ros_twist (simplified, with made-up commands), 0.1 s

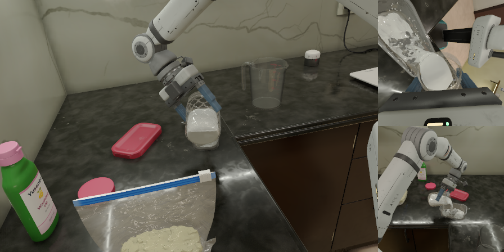R 551 30 951, -66 12 -74, -75 -2 66, 77. Camera 295 608 1286, 40 -77 -50, -91 -41 -10

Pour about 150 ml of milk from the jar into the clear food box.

twist: {linear: {x: 0.004, y: -0.009, z: 0.000}, angular: {x: 0.14, y: 0.07, z: 0.00}}
gripper: {position: 0.067}
